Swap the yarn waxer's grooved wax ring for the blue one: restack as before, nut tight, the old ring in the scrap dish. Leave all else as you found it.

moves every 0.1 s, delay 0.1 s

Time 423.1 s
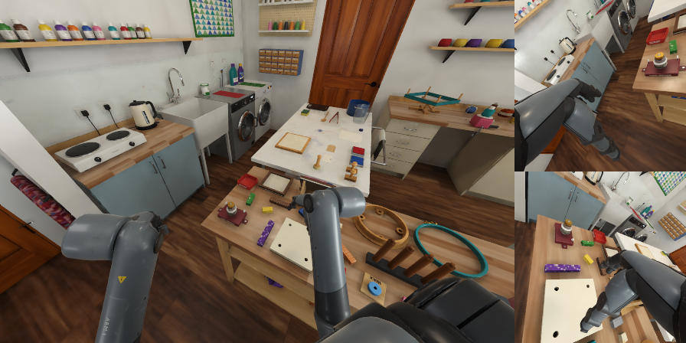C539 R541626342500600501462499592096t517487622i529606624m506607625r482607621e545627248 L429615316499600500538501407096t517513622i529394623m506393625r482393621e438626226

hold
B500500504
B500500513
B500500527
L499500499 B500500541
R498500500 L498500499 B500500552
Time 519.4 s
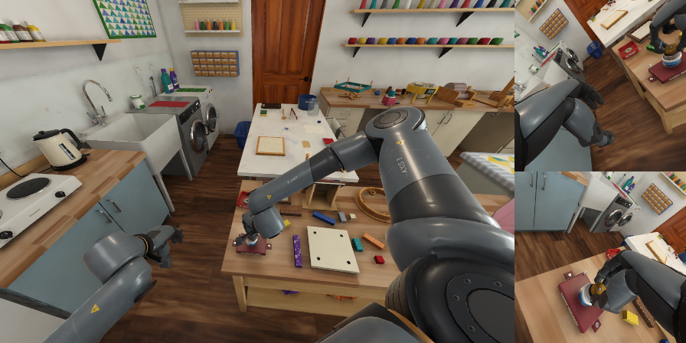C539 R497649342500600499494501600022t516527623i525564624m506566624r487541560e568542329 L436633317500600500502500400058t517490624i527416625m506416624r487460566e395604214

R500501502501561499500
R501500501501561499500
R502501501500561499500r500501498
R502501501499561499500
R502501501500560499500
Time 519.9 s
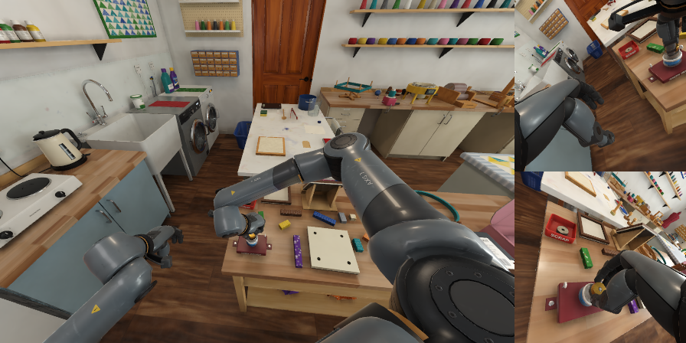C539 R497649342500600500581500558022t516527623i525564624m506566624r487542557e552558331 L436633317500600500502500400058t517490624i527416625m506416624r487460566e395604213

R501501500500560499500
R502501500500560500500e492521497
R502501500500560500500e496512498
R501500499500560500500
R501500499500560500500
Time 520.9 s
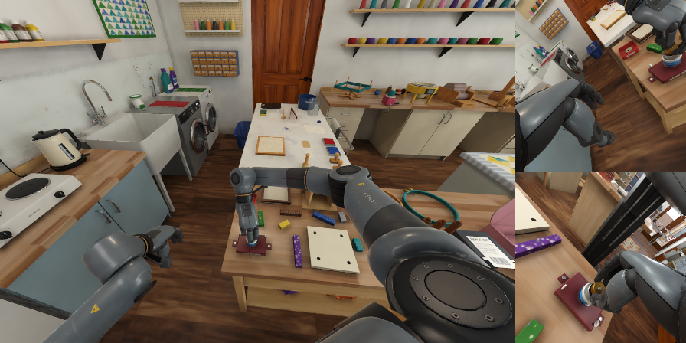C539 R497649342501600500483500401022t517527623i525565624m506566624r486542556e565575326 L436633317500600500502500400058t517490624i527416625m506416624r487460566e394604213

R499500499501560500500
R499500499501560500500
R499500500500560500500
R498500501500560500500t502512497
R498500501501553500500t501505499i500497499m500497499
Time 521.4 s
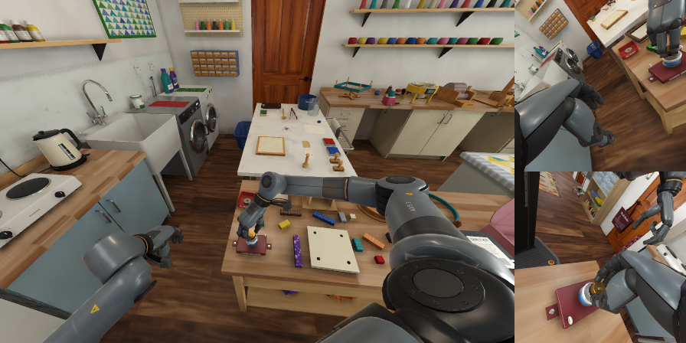C539 R497649341501600500408501461022t517527623i525565624m506566624r486542556e590572316 L436633317500600500502500400058t517490624i527416625m506416624r487460566e394604213

R498500501501542500500t499500500i500501500m500501500
R498500501500535500500t500499500e506471502
R498500501500531500500t500499500i500502500m500502500e497463509
R499500501500519501500t501499500i500502500m500503500
R500499500500507501500t501498500i500504500m500504500
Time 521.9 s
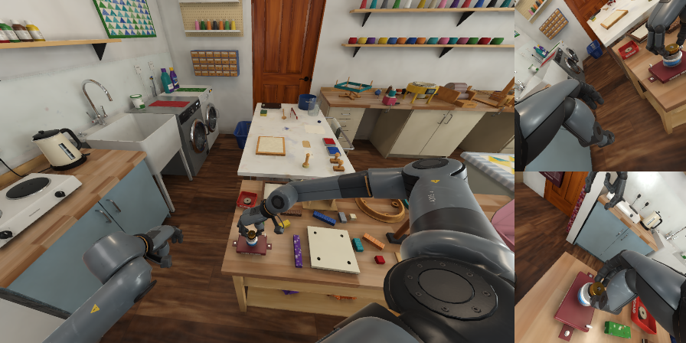C539 R497648341500600500402500520028t516523623i525567624m506568624r486542556e594558316 L436632316500600500502500400058t517490624i527416625m506416624r487460566e395604213

R501500499t501493499i501509500m500508500r500499504
Rt501492500r500498506
Rt500495500r500498508
hold
Rt500501500r500500504 L500500500
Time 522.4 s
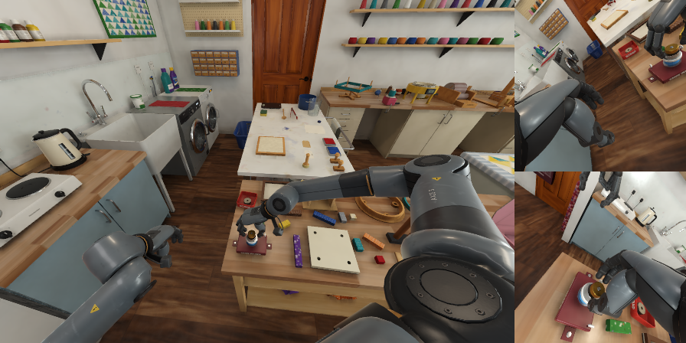C539 R497648341500600500402500521043t517516623i526576624m506576624r487540565e594558316 L436632317500600500502500400058t517490624i527416625m506416624r487460566e395604213

R499500500
hold
Rr500500501
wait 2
R500500500500487500500
R500500500500473500500
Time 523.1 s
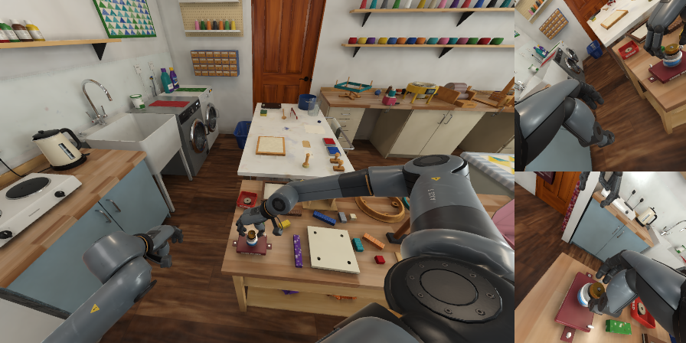C539 R497648341501600500401500514042t517517623i526576624m506576624r487540567e594560316 L436632317500600500502500400058t517490624i527416625m506416624r487460566e395604214

R501500500499467501500 L500500500
R501500501500463501500
R500500501500453500500
R500500500500443500500
R499500501500439501500
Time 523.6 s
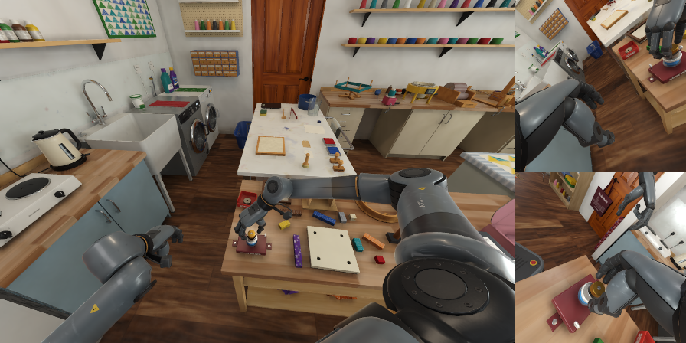C539 R497648342500600500414500449042t517517623i526576624m506576624r487540567e584570320 L436632317500600500502500400058t517490624i527416625m506416624r487460566e394604214

R500500501500439501500
R500500501500439500500
R500500501501439499500
R500500501501439499500
R500500501501439500500
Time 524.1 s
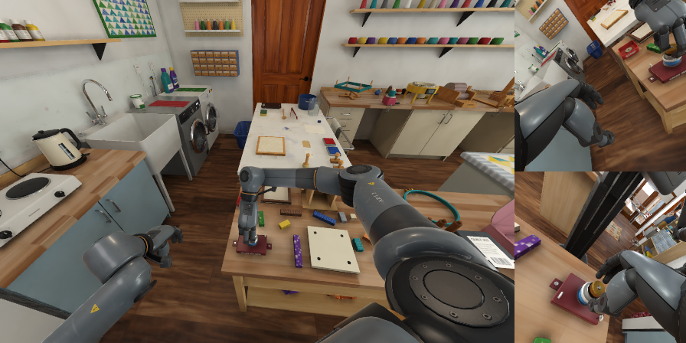C539 R497648342499600499509499400042t517517623i526576624m506576624r487540567e559571328 L436632317500600500502500400058t517490624i527416625m506416624r487460566e395604213

R500500501501439500500
R501500501502439500500
R501500501502439500500
R501500501502439500500
R500500501501439500500
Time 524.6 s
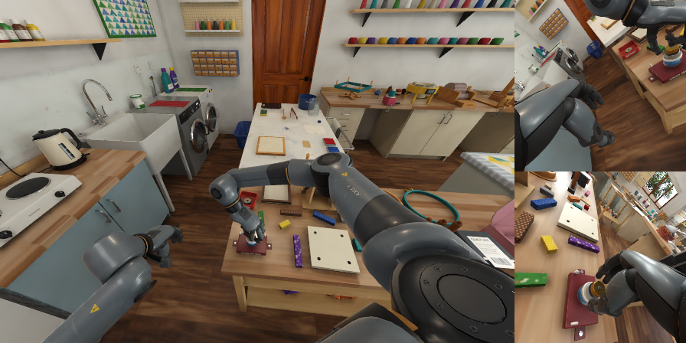C539 R497648342499600499594500465042t517517623i526576624m506576624r487540567e547563330 L436632317500600500502500400058t517490624i527416625m506416624r487460566e395604213

R499500501501439500500
R499500501501439500500
R499500500500439500500
R499499499500440500500e516469500
R500499499500440501500
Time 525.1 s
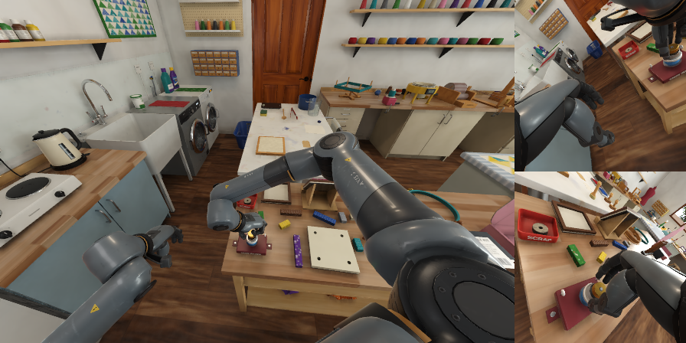C539 R497649342500600500563500578042t517517623i526576624m506576624r487540567e551549331 L436632317500600500502500400058t517490624i527416625m506416624r487460566e395604214

R500499499500440501500
R500500499500440500500
R500500499500440500500
R500500499500440501500t500504500i500496500m500496500
R500499500499440501500t500510500i499490500m500491500e530481488
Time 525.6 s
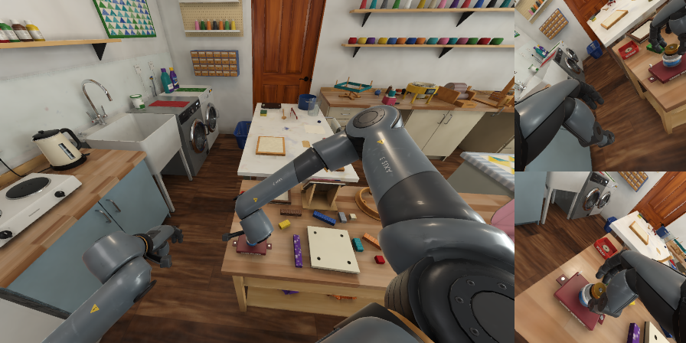C539 R496649341501600500468500595042t517517623i526576624m506576624r487540567e568536327 L436632317500600500502500400058t517490624i527416625m506416624r487460566e395604214

R501499501499449501500t500511500i499489500m500489500e518485491
R500499502500473501500t500501500i500499500m500501500
Rt500503499i500500499m500500499r500500499
Rt500509498i500498499m500498499r500500497
R500500502t501515497i500494499m500494499
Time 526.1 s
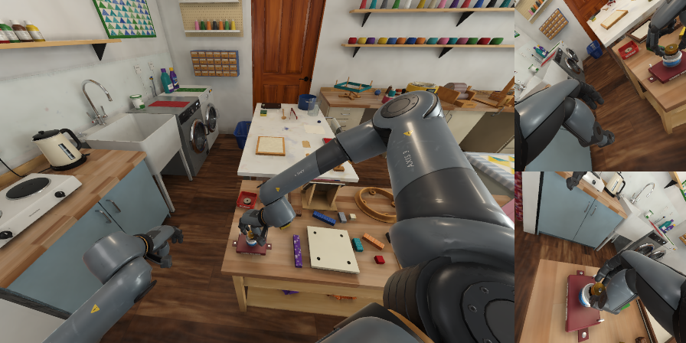C539 R497649341501600500421500561028t518524623i525568624m506569624r487540566e572532325 L436633317500600500502500400058t517490624i527416625m506416624r487460566e395604213

Rm500495499r500500497
Rt501516496i500494499m500494499r500500497
R499499503500503500500t501518495i499493499m500492498r500500497
R500500503500508500500t501519494i499492498m500491497r500500497e508508499
R500500503500527500500t501520494m500491497r500500497
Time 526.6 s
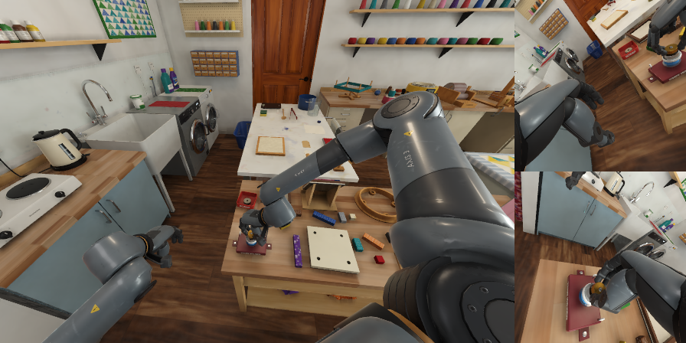C539 R497648341500600500422500563021t518527623i525564624m506566624r487540561e574534325 L436632317500600500502500400058t517490624i527416625m506416624r487460566e395604214

R500500503500548500500e499527506
R501500503500559500500r500501498
R501501503501560499500r500501498
R502501503501560499500e464526511
R502500502500561499500 L501500501e500500501
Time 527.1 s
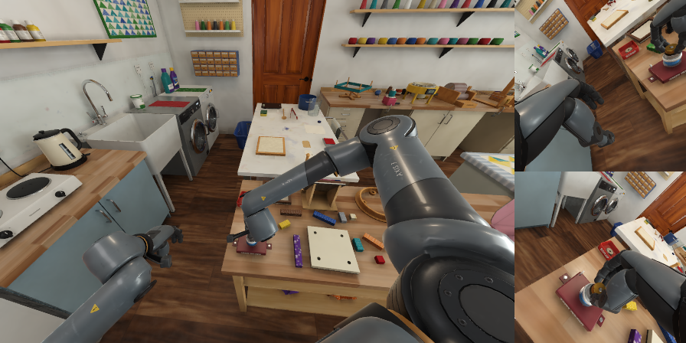C539 R497648342500600500502500600021t518527623i525563624m506566624r487541557e565548330 L436632317500600500502500400058t517490624i527416625m506416624r487460566e395604214

R503500502500561499500r500502499
R503501501500560498500
R503501500500560499500
R503501500500560499500
R503501500499560499500
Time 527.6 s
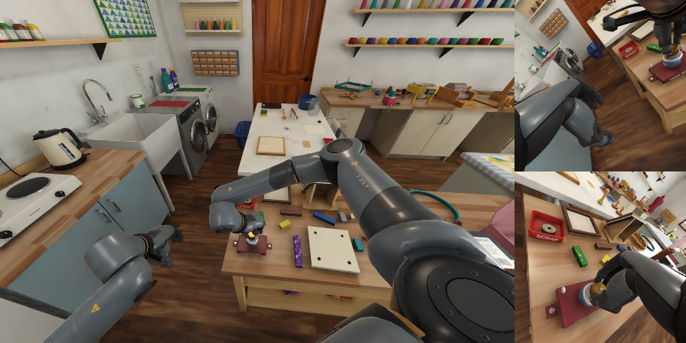C539 R497648342500600500591500541021t518527623i525563624m506566624r486543556e551562331 L436632317500600500502500400058t517490624i527416625m506416624r487460566e395604214

R502501499499560499500e492515497
R502501499500560500500
R501501499501559500500 L500500499
R501500498500559500500
R500500499500560500500
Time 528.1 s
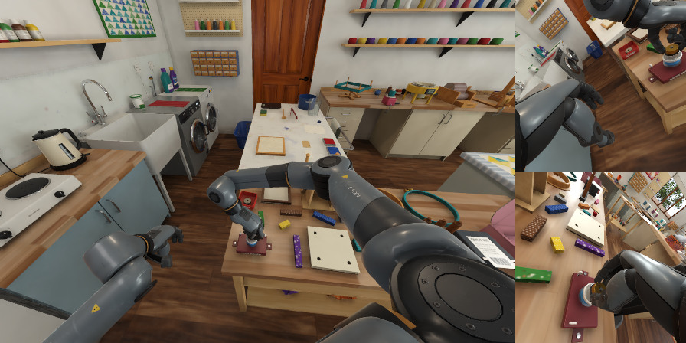C539 R498649342500600500578500437021t518527623i525564624m506566624r486543556e551571329 L436633317500600500502500400058t517490624i527416625m506416624r487460566e395604213

R500500499500560500500
R499500499501560500500
R499500499501560500500
R499500499500560500500i499492498m500490496
R498500500500560500500 L499500500
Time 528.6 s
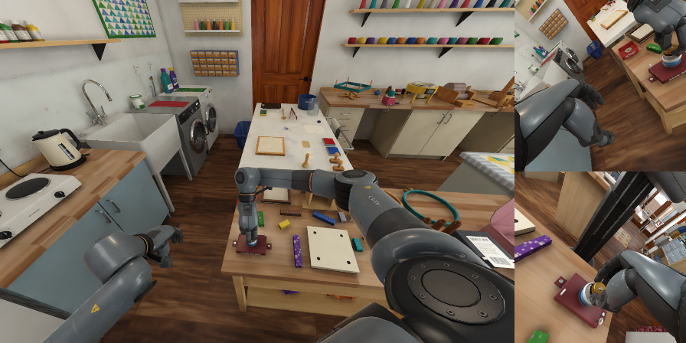C539 R498649342501600500467500405021t518528623i525564624m506566624r486543556e571577324 L436632317500600500502500400058t517490624i527416625m506416624r487460566e394604214

R498500500500560500500
R498500501501561500500
R498500501501559500500t500515496i500493498m500492497
R498500502501550500500t500506499i500498499m500497499
R499500502500541500500t500499500i500501500m500501500
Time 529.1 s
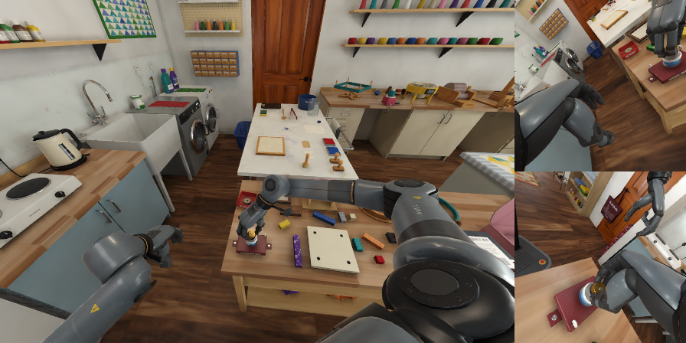C539 R497649341501600500403501474021t518527623i525564624m506566624r486543556e594572314 L436632317500600500502500400058t517490624i527416625m506416624r487460566e394604214

R499501503501536500500i500502500
R499501502501528500500t500499500i500502500m500502500
R500500501500514500500t500499500i500502500m500503500
R501500500500504500500t500496500i501505500m500505500r500499501
Rt499492499i501509500m500508500r500499505
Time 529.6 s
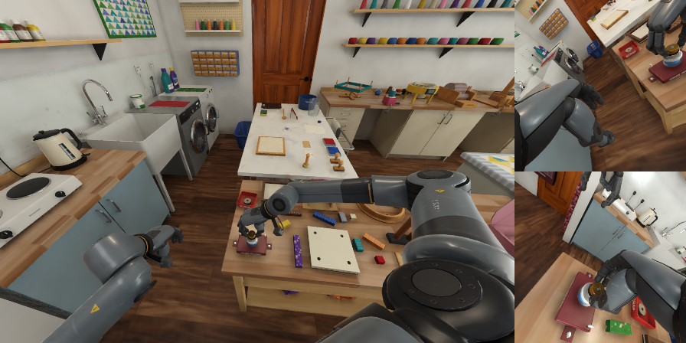C539 R497649341500600500402500521028t518524624i525567624m506569624r486543556e597565313 L436632317500600500502500400058t517490624i527416625m506416624r487460566e394604214

Rr500497506
R500500499500498500500t499496500r500498507
R500500499500486500500r500499505
R500500500499474500500r500500504
R500500501499468500500
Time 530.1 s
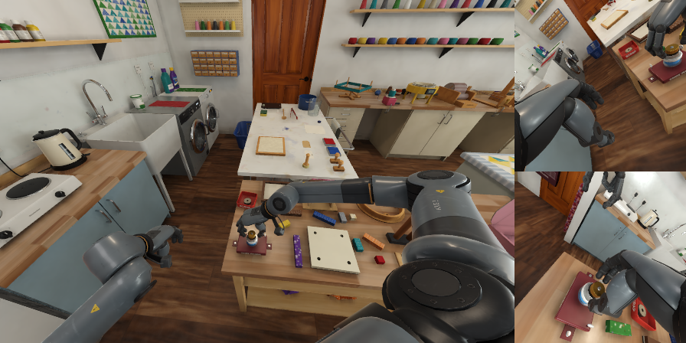C539 R497649341500600500400500508043t517517623i526576624m506576624r487540565e596568313 L436632317500600500502500400058t517490624i527416625m506416624r487460566e395604214

R500500501500462500500
R500500500500452501500
R500500500500445501500
R500500501500443501500
R500500501500442500500
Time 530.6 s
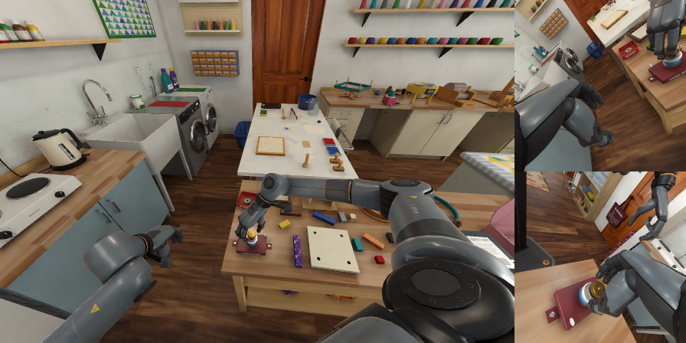C539 R498649341500600500427500432043t517517623i526576624m506576624r487540566e581577320 L436632317500600500502500400058t517490624i527416625m506416624r487460566e394604213

R500500501500442500500
R500500501501443500500
R500500501501443500500
R500500501501442499500
R500500501501442499500
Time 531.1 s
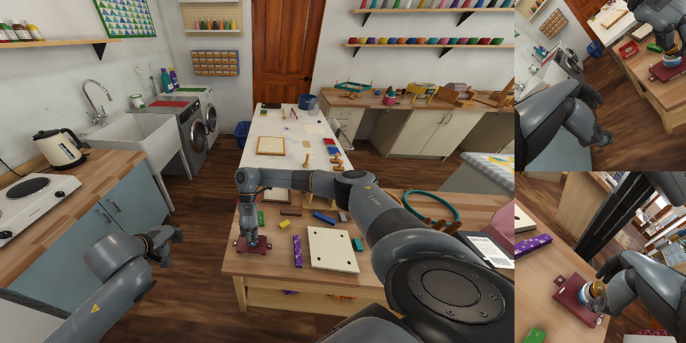C539 R498649342499600499524499403043t517517623i526576624m506576624r487540566e557575327 L436632317500600500502500400058t517490624i527416625m506416624r487460566e395604213

R500500501501442500500
R500501501502442500500
R500500501502443500500
R501500501501443500500
R501500501501443500500
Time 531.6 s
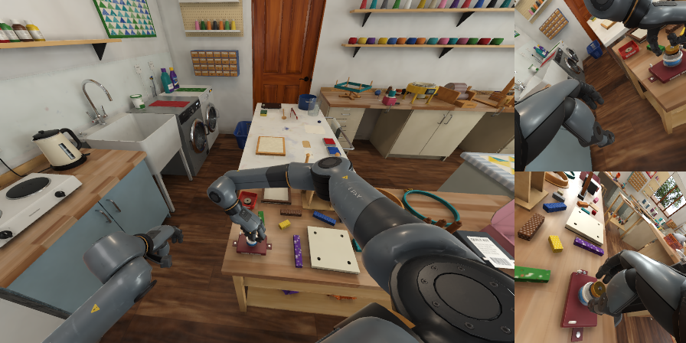C539 R498649342500600500599500484043t517517623i526576624m506576624r487540566e548566330 L436632317500600500502500400058t517490624i527416625m506416624r487460566e395604214

R500500500500443500500
R499499500500443500500
R498499500500443501500
R499499499500443501500
R500500499500444500500
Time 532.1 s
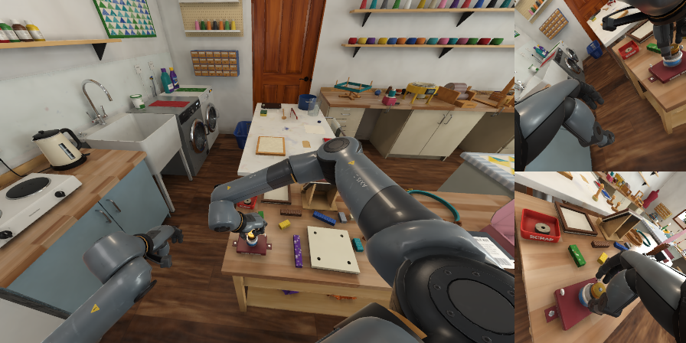C539 R497649342500600500570500572043t517517623i526576624m506576624r487540566e555553331 L436633317501600500502500400058t517490624i527416625m506416624r487460566e395604214

R500500499500444500500
R500499499500443501500
R500499499500443501500t500506500i500496500m500495500
R500500499500444500500t500511500i499490500m500490500
R500500500500456500500t500512500i499489500m500489500e520480491
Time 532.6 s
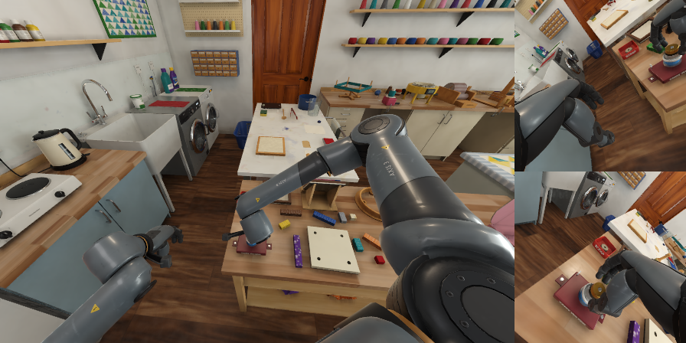C539 R497649341501600500471500596038t517520624i526574624m506574624r487540566e571541327 L436632317501600500502500400058t517490624i527416625m506416624r487460566e394604214

R500499501500478501500t500511500i499489500m500489500
Rt500501499i500501500m500501500
Rt501514495i500496498m500496497r500500498
Rt503528489i499491496m500490494r500500497
R500500502500513500500t504533487i499486495m500486494
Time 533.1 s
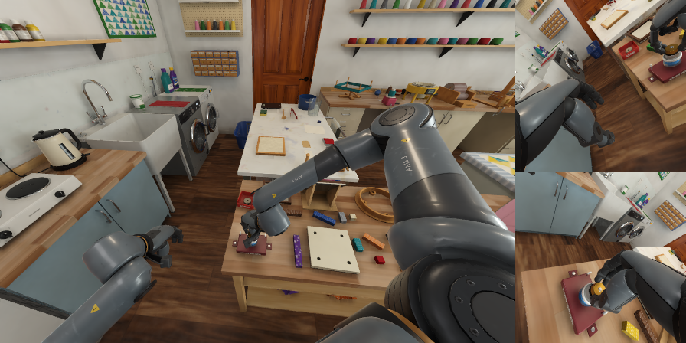C539 R497649341500600500444500583022t517527623i525565624m506566624r487540565e573538326 L436632317500600500502500400058t517490624i527416625m506416624r487460566e395604214

R500499503500536500500r500500497
R500499503500552500500t503533487i499485495m500485494r500500497
R500500503500558499500e466523511
R500500503500559499500r500500497
R502500502501559499500
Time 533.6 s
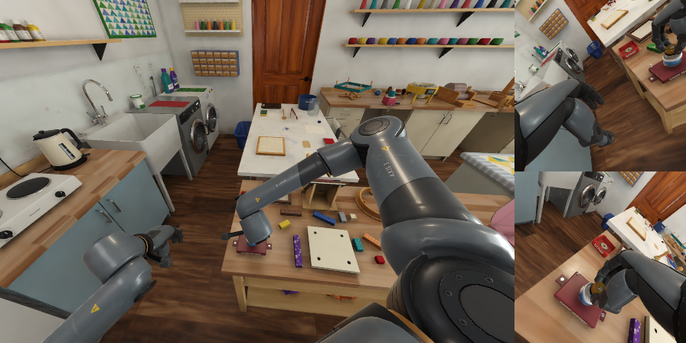C539 R497649342500600499516501599020t516528623i525564623m506565623r487540561e561548331 L436632317500600500502500400058t517490624i527416625m506416624r487460566e395604214

R503500502500558499500
R503500501500558499500t505533486i499487496r500501498
R503500500500558499500
R503500500500558499500
R503500500500558499500m500484494r500501499
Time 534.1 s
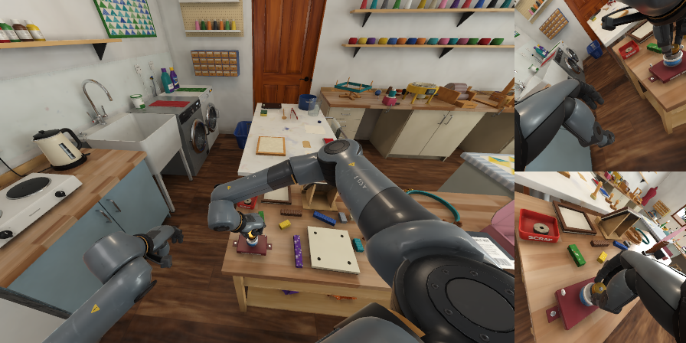C539 R497649342500600500597500524020t517528623i525564624m506566624r487541558e550562330 L436633317500600500502500400058t517490624i527416625m506416624r487460566e395604213

R503500499500558499500e495517497
R502500499499558499500e498510498
R502500498499558500500
R501500498500554500500
R500500498500545500500
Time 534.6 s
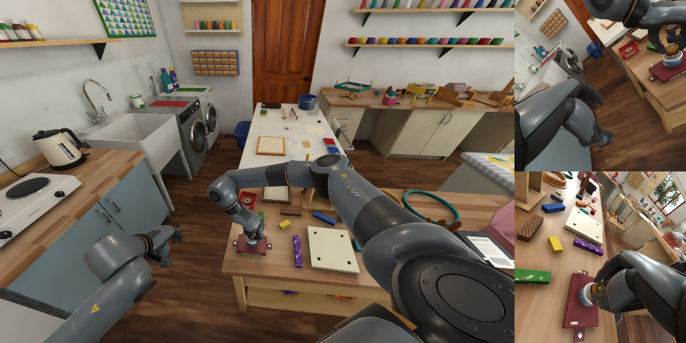C539 R498649342500600500576500435020t517528623i525564624m506566624r487542557e551570329 L436633317500600500502500400058t517490624i527416625m506416624r487460566e395603213

R500500498500539500500
R500500499500537500500
R499499499500536500500t504529489i499488496m500485494r500501499
R499499499500536500500t503522493i499491497m500488495
R499500499500536500500
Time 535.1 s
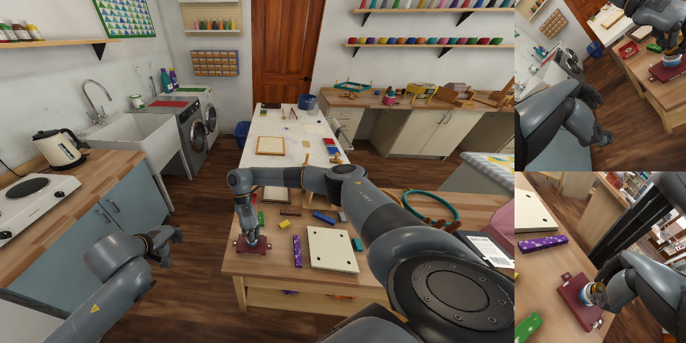C539 R498649342501600500508500400020t517528623i525564624m506566624r486543556e562574327 L436632317500600500502500400058t517490624i527416625m506416624r487460566e394604213

R499500499500537500500t503524492i499490497m500487495e531508490
R498499500500537500500t503527490i499489496m500485494
R498499500500536500500t504531488i499487496m500484493
R497499500501536500500t505532487i499486495m500483492
R497499501501537500500t506532487m500482492
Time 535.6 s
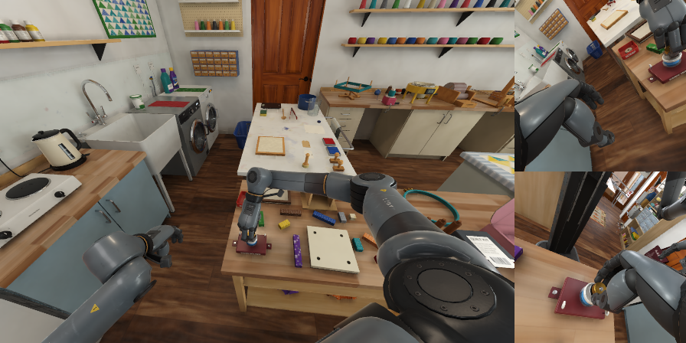C539 R498649341501600500444500417020t515529623i525563624m506567624r486543556e578576321 L436632317500600500502500400058t517490624i527416625m506416624r487460566e394603214

R497499502501532501500t507532487i499488496
R499500501500491500500
hold
hold
hold
